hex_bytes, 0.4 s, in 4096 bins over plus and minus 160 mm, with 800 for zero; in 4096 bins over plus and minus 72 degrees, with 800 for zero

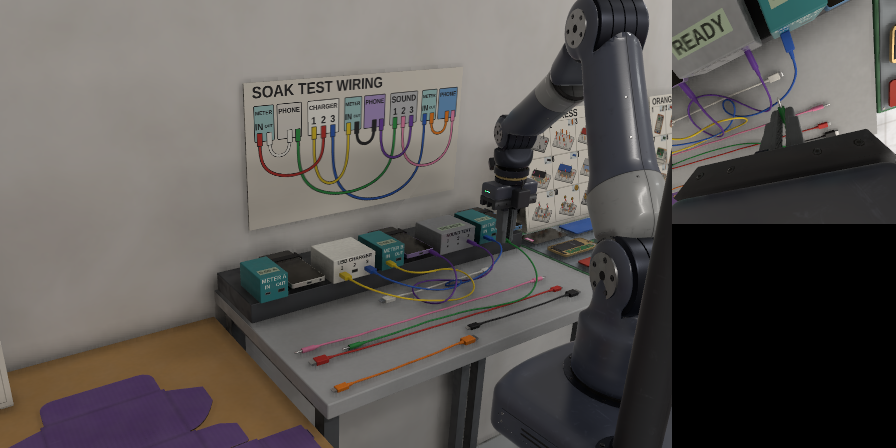R 361 493 1243, 0 100 0, 89 -1 45, 8. Base. Camera 591, 0 35 94, 100 -1 0

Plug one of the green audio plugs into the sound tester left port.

9004BC8BF7FB7FB774FFF800800800
